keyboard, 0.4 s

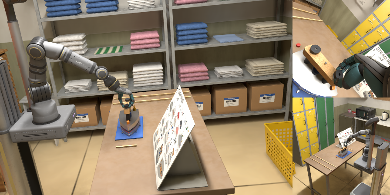R -154 575 1395, -2 100 0, 100 2 7, 18, tips 9 22 104, 20 52 106, 5 52 105. Base. Camera 728, -3 36 93, 100 9 0

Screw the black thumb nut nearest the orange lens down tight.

> d1 r1 s1 e37 x15
